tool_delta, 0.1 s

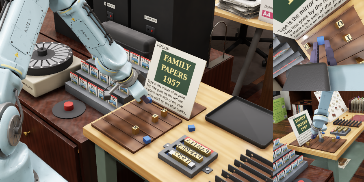R 19 719 1129, 52 83 21, 36 1 -93, 15. Base. Camera 769, 0 53 85, 100 1 0

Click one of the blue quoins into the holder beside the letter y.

R510514489507489488485 B500500500
